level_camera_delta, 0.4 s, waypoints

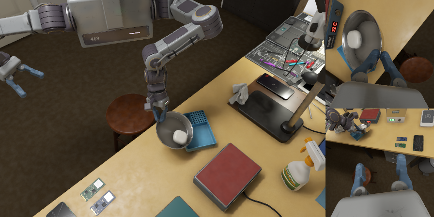R -416 591 535, 76 58 -31, -37 -1 -93, 72. L -12 789 540, 10 91 -39, -82 30 49, 3. Base. Camera 1662, 0 80 60, 100 0 0

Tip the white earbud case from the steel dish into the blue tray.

R500500500 L537493523506485509497
